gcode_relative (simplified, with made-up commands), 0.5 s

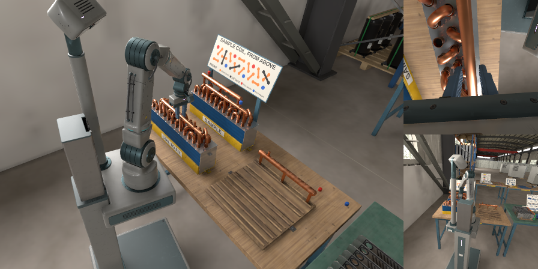R 343 225 236, -1 0 -100, -98 -19 1, 27. Base. Camera -142 -850 1097, 38 67 -64, 89 -45 6

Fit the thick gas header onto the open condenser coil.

G91 G1 X21.7 Y-29.1 Z54.5
